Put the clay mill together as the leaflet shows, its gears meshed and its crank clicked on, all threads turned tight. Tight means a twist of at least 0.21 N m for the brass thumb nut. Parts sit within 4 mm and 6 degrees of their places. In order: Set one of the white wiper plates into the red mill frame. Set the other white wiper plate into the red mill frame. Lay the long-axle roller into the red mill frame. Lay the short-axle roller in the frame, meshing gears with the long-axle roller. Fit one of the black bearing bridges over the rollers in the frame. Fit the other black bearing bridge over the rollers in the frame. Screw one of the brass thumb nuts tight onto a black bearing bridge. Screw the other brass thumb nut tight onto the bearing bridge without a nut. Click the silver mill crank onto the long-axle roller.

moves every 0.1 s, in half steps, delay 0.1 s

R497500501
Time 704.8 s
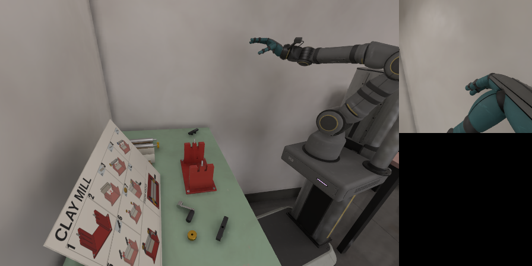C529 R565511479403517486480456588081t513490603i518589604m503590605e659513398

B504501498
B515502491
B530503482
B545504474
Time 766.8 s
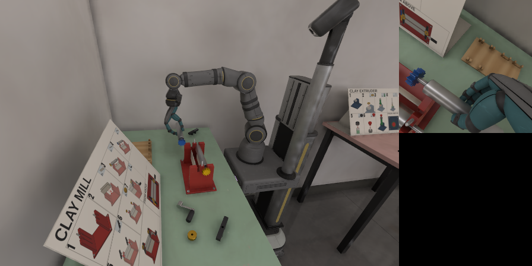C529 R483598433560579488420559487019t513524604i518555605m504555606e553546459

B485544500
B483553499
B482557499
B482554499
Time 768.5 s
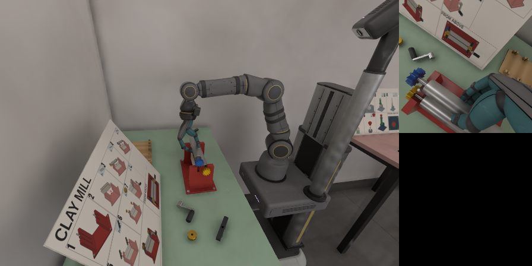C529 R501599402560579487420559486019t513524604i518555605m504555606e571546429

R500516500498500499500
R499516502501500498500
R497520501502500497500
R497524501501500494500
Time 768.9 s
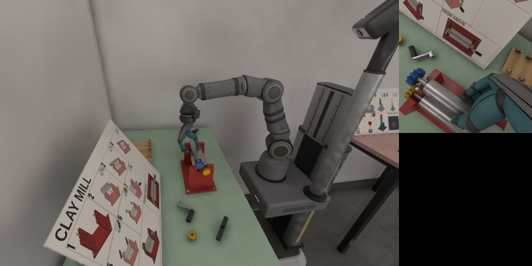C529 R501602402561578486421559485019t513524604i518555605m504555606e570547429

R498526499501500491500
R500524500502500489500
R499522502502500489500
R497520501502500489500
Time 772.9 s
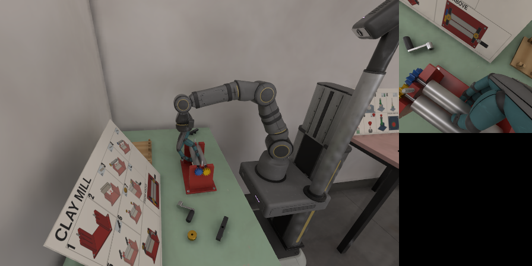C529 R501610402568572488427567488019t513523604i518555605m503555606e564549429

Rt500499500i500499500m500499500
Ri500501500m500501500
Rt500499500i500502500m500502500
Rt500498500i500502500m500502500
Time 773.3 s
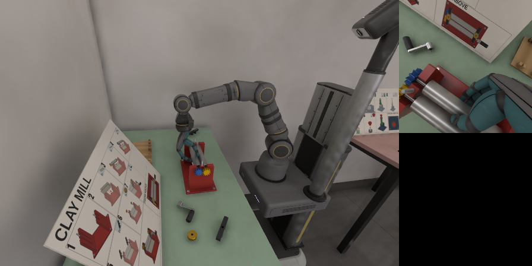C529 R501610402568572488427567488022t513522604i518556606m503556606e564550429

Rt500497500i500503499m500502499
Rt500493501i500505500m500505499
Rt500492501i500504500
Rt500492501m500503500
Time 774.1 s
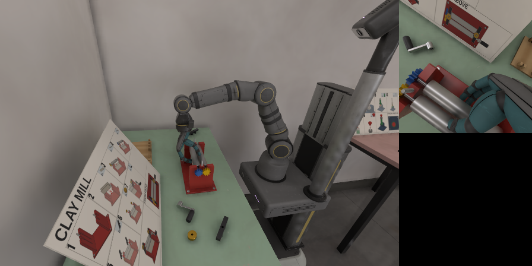C529 R501610402568572488427567487036t513514605i518562605m503562605e564550429

R474474505t500504500
R476476504
R483484504t500504500
hold
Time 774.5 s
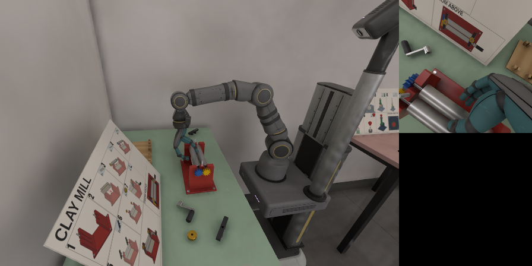C529 R497607402568572488427567487035t513515605i518562605m503562605e561551429

hold
hold
hold
R500476507502502501500t500504500i500498500m500499500
R500452519502504504500t501510498i500494499m500497499
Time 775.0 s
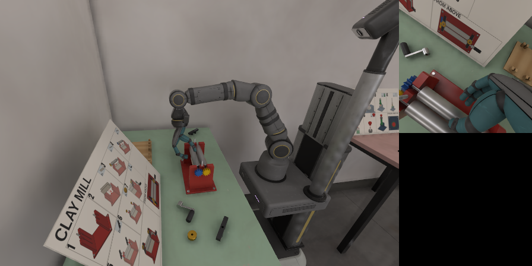C529 R497606403568572488427567488033t512516605i518562605m503562605e561552429

R502432553506512513500t500504499i500498499m500498499
R504434589510520525500t500499500i500500501m500499500
R508452625513528532500i500502501
R509476642515534537500
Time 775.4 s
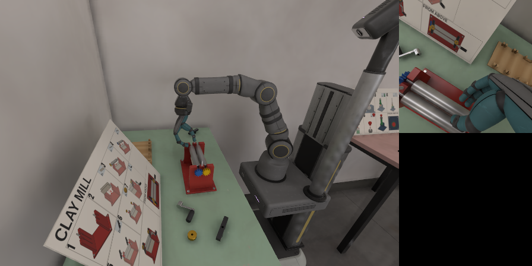C529 R497596412560579486420560496027t513521604i518560605m503560605e566549430

R509500649514536539500
R508516651513538541500
R508526651511538540500
R509534649507540537500
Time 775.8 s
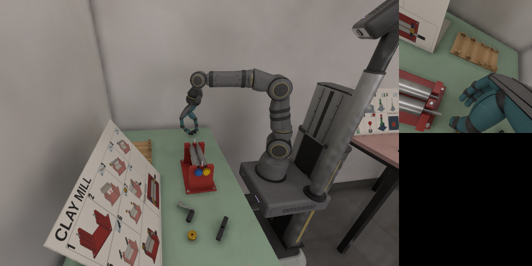C529 R497595434541590482411543515029t513519605i518560606m503560605e580544431

R507542648505540538500
R509548646503540537500
R508552643501538536500
R507556641500538535500
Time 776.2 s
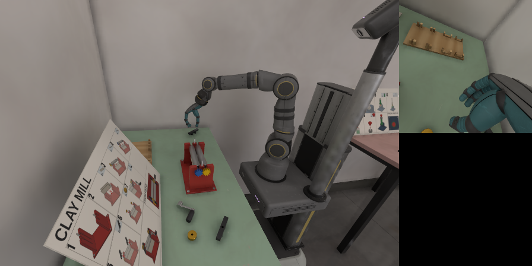C529 R498603461512597478410520540029t513519605i518560606m503560605e587542431

R508562636495538535500
R507564629493536534500
R507560607493530526500
R505552580496522518500
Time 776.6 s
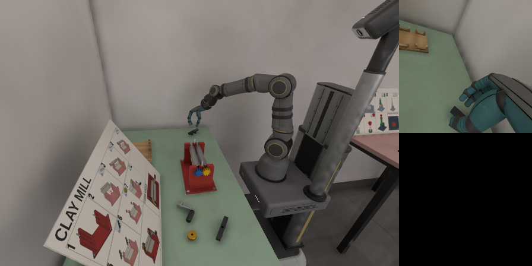C529 R499613484488596475418504558029t513519605i518560606m503560605e586543435

R500536545498514511500
hold
R498506503501502503500
R498500499
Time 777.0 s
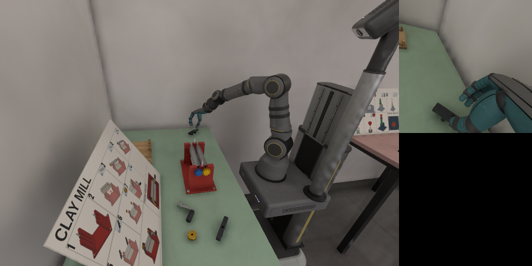C529 R499619492480595475423500564029t513519605i518560606m503560605e582544439

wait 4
R498500499
hold
hold
R498510499
R498522499
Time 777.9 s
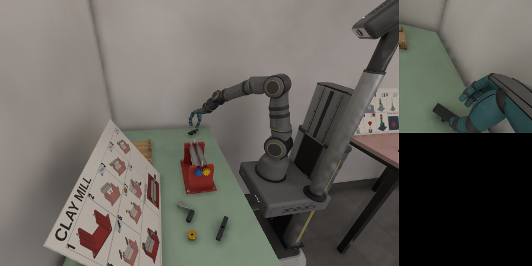C529 R499619492479595475423500564029t513519605i518560606m503560605e582544439

R497538501
R497544501
R497544501
R498536499
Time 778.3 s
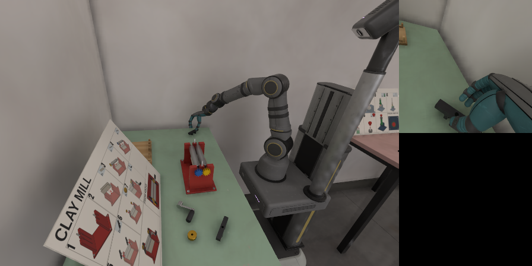C529 R499624492480595475423500564029t513519605i518560606m503560605e581545441

R498522499
hold
hold
R500500500
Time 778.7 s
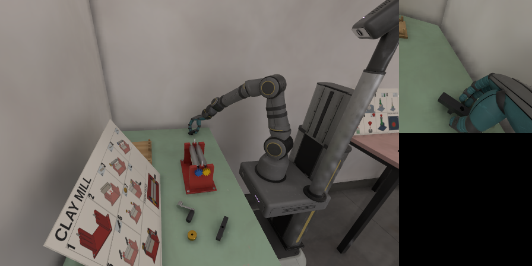C529 R499629492479595475423500564029t513519605i518560606m503560605e579545442

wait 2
Rt500503500i500496500m500497500
Rt500506500i500494500m500495500
Ri500494500m500495500
Rt500505500i500493500m500495500
Rt500504500i500494500m500495500
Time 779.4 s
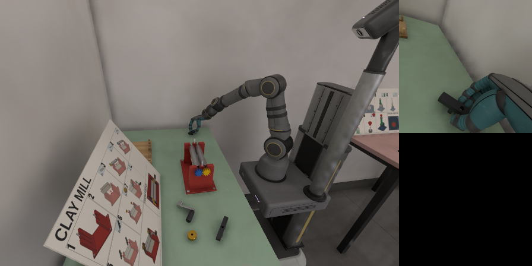C529 R499629492479595475423500564022t513522605i518556606m503557605e579545442

Rt500504500i500493500m500495500
Rt500505500i500493500m500495500
Rt500500499i500498499m500495500
Rt500504499i500495498m500499499
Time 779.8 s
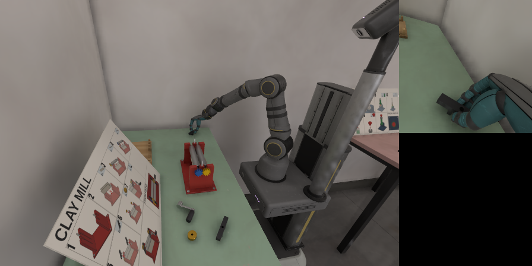C529 R499628492479595475423500564012t513526605i518549607m503551606e579545442

Rt501511497i499492497m500498499
Rt502518494i499489496m501497498
Rt502519494i499488496m501495498
R498496499i499487495
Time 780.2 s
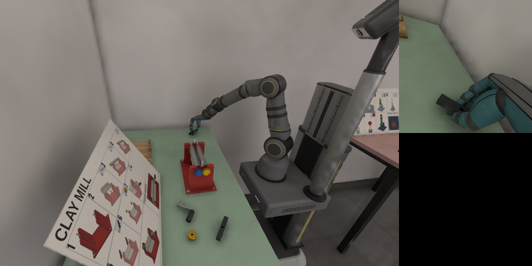C529 R499629492479595475423500564010t512527605i518548606m503550605e579545442

R500480488500502500500
R501460472500508500500
R502440440501516498500m500494497
R501430411499524497500
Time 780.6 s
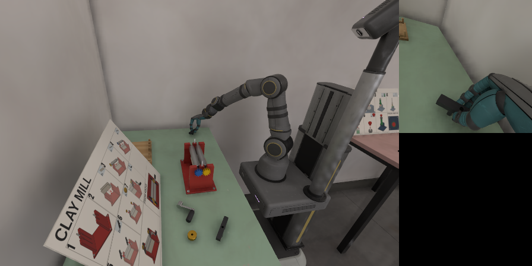C529 R499626490479595476424500565009t512527605i518548606m504550605e581545440

R503424389499530497500
R505424378499534497500
R504424376501536498500
R505426374503538499500e560502436
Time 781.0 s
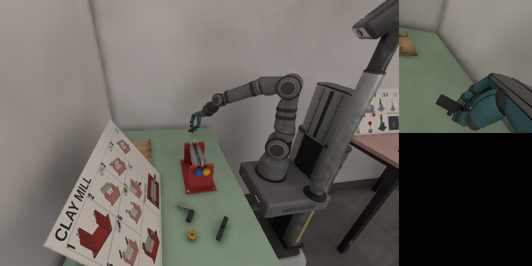C529 R499614474477595479435501576009t512527605i518548606m504550605e593542429

R503430373503538499500e548506438
R504432371501540498500
R504438368498538499500
R506442365497538501500
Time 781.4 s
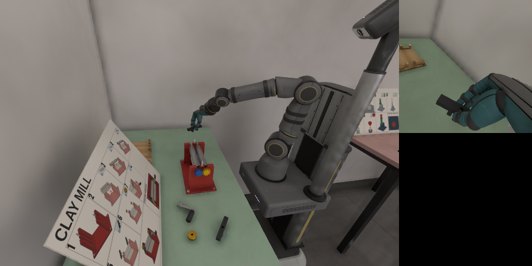C529 R500602452473595486452500588009t512527605i518548606m504550605e602542419

R504452364497538501500
R504466371497538501500
R503496401497528501500
R501522437497518501500t503518494m500495498
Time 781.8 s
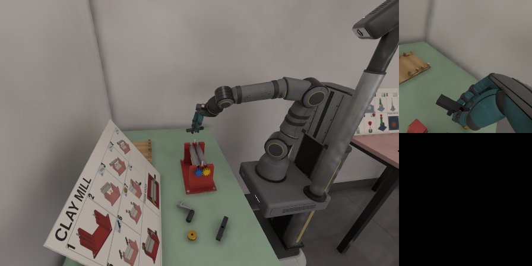C529 R501593430469595492473500596009t512527605i518548606m504550605e603543415

R501528472
hold
hold
hold
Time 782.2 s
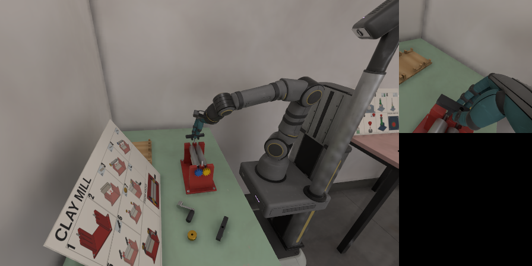C529 R501596422468594493481500598009t513527605i518548606m504550605e600543416

hold
hold
hold
R498500503
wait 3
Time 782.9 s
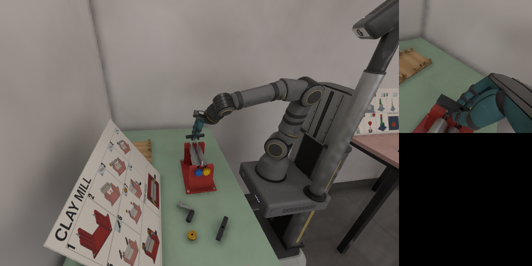C529 R501596422468594493481501598009t513527605i518548606m504550605e600543416

hold
R499500502500504500500
R499502502502508501500
R498504503501512503500
R498504503502514504500
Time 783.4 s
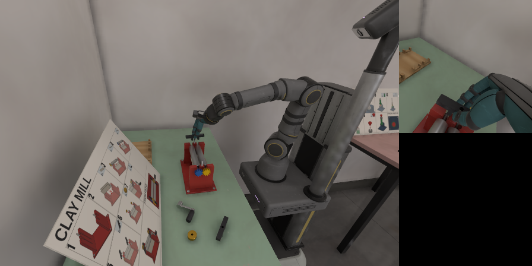C529 R501596423468594494483500599009t513527605i518548606m504550605e599542416

R499504502t504518494
R499506502
R499506502500502500500
R499508502
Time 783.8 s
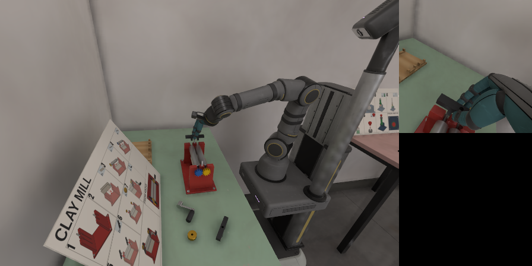C529 R501597423466594497489499599009t513527605i518548606m504550605e598542417

hold
R499506502
R497508501
R497512501
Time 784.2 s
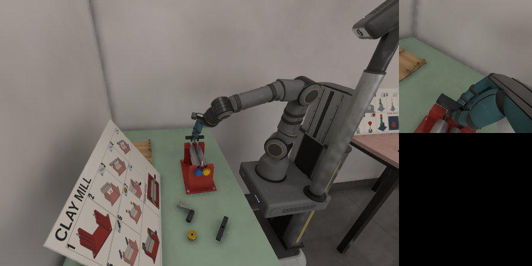C529 R501598423466594497489500599009t514527605i518548606m504550605e598542417

hold
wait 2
R500500500
hold
Rt503522491i498484493m500494497
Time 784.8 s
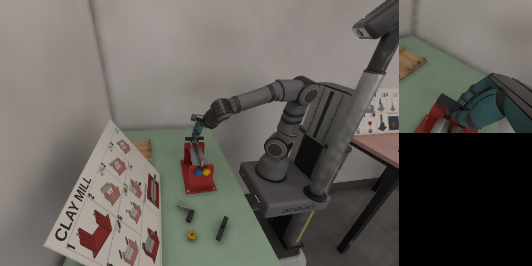C529 R501600423466594497489500599009t514527605i518548606m504550605e597542417

R499502502500496500500t505536480i498475486m500489494
R499504502499494502500t507545469i498467479m500485492
R499510502499490502500t507544468i500467478
R499514502500490500500i498466478
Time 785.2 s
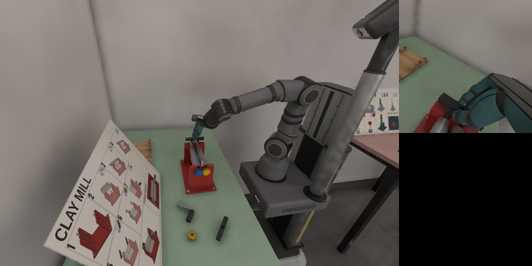C529 R501600423466594496487500599007t514528604i517548606m501548604e598542417

R499520502500492500500
R499520502t504536480i499473485m504490495
R499516502t500513496i499490497m501497499
Rt499499500i499500500m499500500
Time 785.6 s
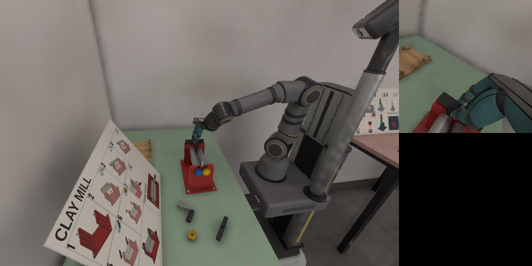C529 R501603423466594494483500598007t515529604i518549606m501548604e599542417

Rt499499500i500501500m498501500
Rt499498499i500501499m499502499
Rt500499499i500502499m499502499
Rt499496500i500507499m499506500
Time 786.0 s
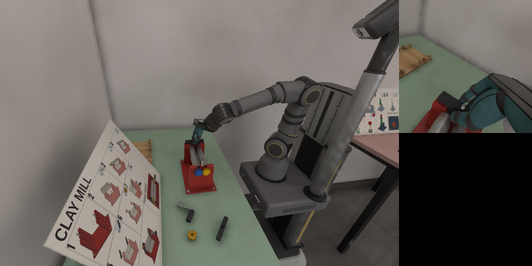C529 R501604423466594494483500598012t515525604i517550606m500550604e599542417

Rt499494500i500509499m501507501
Rt498495500i500506500
Rt499498500i501502500m503503501
R497498501
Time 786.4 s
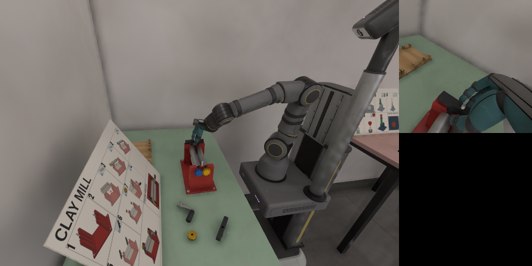C529 R501604423466594494483500598025t514520604i517558605m501556605e598542417

R497490501t499501500m502501500
R499480502
R500470500m501500500
R500468500
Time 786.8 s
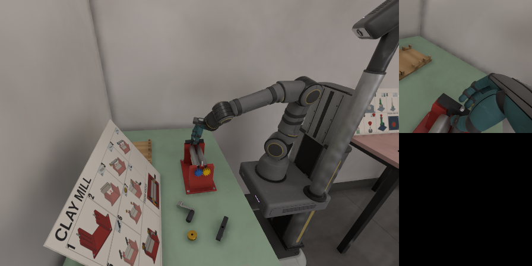C529 R501602423465594494483500598024t513521604i518558605m503557605e599542417

R500476500
hold
hold
hold
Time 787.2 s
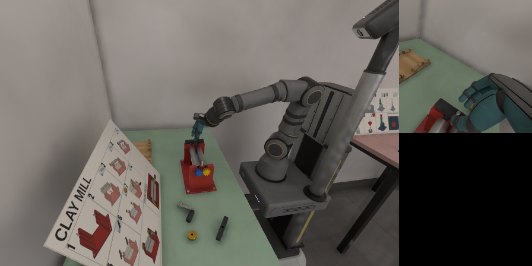C529 R501598423465594494483500598024t513521604i518558605m503557605e600543416

R497508501
R497516501
R497524501
R499524502
R499518502
